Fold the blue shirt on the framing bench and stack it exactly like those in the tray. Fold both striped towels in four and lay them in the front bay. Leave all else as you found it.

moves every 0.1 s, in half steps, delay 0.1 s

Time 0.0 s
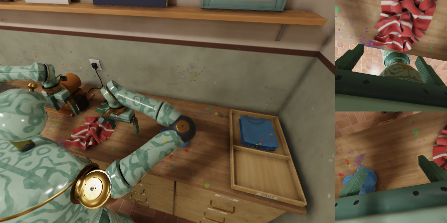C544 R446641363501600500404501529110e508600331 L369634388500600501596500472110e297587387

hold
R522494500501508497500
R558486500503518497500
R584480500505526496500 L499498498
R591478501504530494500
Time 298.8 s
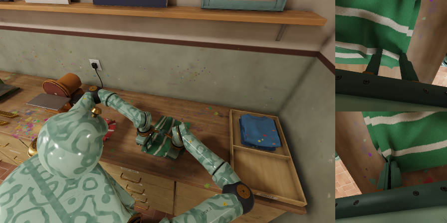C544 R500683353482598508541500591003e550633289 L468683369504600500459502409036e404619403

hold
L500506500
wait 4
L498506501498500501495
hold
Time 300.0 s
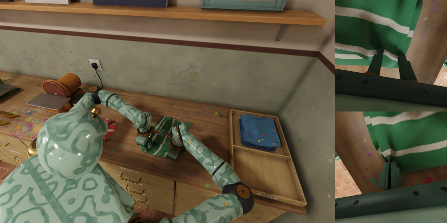C544 R500683353482598508541500591003e550633289 L468685369504600500459501409032e404620403

L499506503500500500494
hold
L499506503500500500494
L501506502
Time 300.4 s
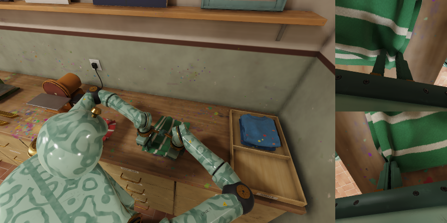C544 R500683353482598508541500591003e550633289 L468685369504600500459502409021e404620403

L501506502500500500494
L500506504
L500506504500500500497
hold
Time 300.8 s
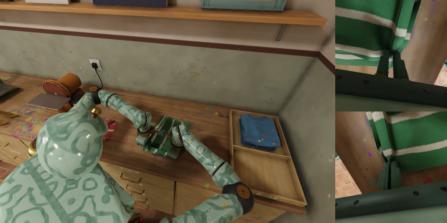C544 R500683353482598508541500591003e550633289 L468684369504600500459501409010e403620403

L499506503501500502495
hold
hold
hold
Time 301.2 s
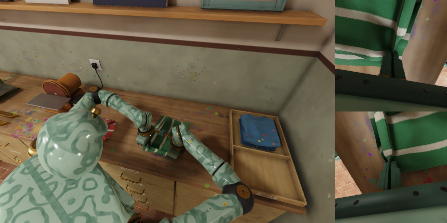C544 R500683353482598508541500591003e550633289 L468685370503600500459502409002e404620403

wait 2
R501488502e499500503 L500492504
R502476504 L500478506
R502468506 L502466506
R502466504 L501462502
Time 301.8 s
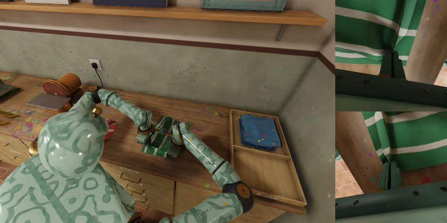C544 R501680353482598508541500591003e550632289 L469682371503600500459501409002e403618403

R501466502 L501462502
R500470504 L502466504
R499480503 L501478502
hold
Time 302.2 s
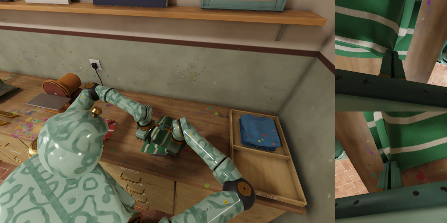C544 R501674354482598508541500591003e550628290 L469675371503600500459501409002e403613403

hold
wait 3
L497502499
hold
hold
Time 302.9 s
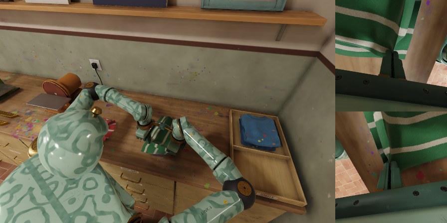C544 R501674354482598508541500591003e550628290 L469675371503600500459501409002e403613403

hold
R498490501501500502500 L500516500498500496500
R495480504502500506500 L500532500499500492500
R492474506502500506500 L500540500499498487500
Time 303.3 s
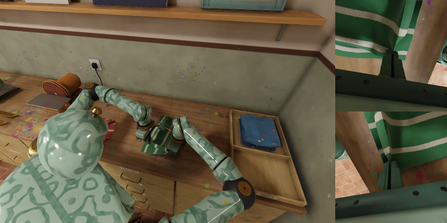C544 R501673354482598508541500591003e550628290 L469676371504600500459501409002e402614403

R492474506502500506500 L499538498500498489514
R494484502 L497524493500500494500
R498494501501500502500 L494510485499500498531
L492502482
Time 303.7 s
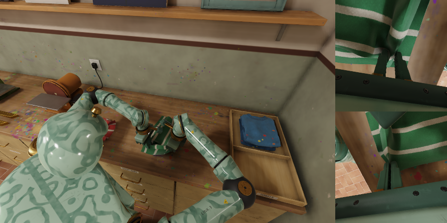C544 R499668356478597509541500591003e550626290 L469683370511599499459504409030e399620404

L490500480500500500517
L490500480
L491500482
L495504489
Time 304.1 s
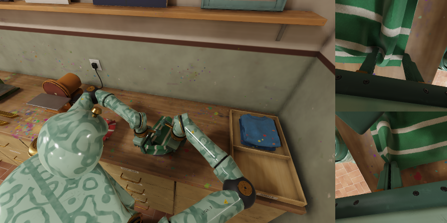C544 R500668356478597510541500591003e550626290 L467684367511599499460504409050e400620404

L498506494
L499508498
L500508500
hold
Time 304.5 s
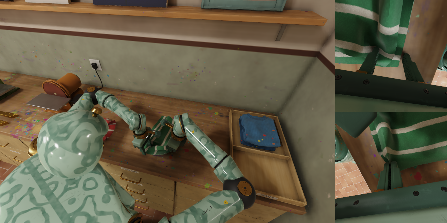C544 R500668356478597510541500591003e550626290 L466685366511599499460504409050e400621404

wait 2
L499506498
hold
L500506500498500501494
L501506502
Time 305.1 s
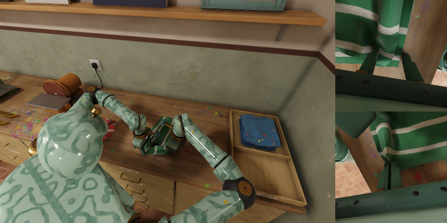C544 R499668356478597510541500591003e550626290 L466685366511599500460505409050e400621404

L501506502498500501492
L502506506
L502506506498500501496
L502506506
